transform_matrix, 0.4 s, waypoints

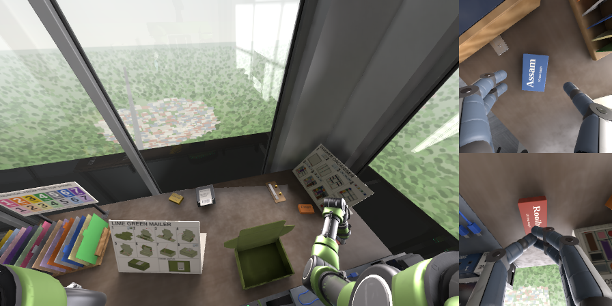R 396 -577 86, 4 -29 -96, 99 12 0, 0, tips 0 -6 144, 12 2 146, -12 2 146. L 160 682 84, 7 14 -99, 91 -42 1, 92, tips 0 55 145, 12 -54 147, -12 -54 147. Base. Camera 115 -1 973, 73 -2 -69, -2 -100 0
right matrix: -0.114 0.993 0.036 0.396 0.950 0.120 -0.289 -0.577 -0.292 0.002 -0.956 0.086; gripper: 0.000; thumb: 0.000 -0.006 0.144; index: 0.012 0.002 0.146; middle: -0.012 0.002 0.146
left matrix: 0.413 0.908 0.072 0.160 0.896 -0.419 0.144 0.682 0.161 0.005 -0.987 0.084; gripper: 0.092; thumb: 0.000 0.055 0.145; index: 0.012 -0.054 0.147; middle: -0.012 -0.054 0.147
base: 0.000 0.000 0.000

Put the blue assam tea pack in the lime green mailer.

right matrix: -0.114 0.993 0.037 0.396 0.950 0.120 -0.289 -0.577 -0.291 0.002 -0.957 0.086; index: 0.012 0.001 0.146; middle: -0.012 0.001 0.146
left matrix: 0.418 0.905 0.075 0.157 0.894 -0.424 0.143 0.689 0.161 0.007 -0.987 0.044; gripper: 0.075; thumb: 0.000 0.046 0.145; index: 0.012 -0.045 0.147; middle: -0.012 -0.046 0.147
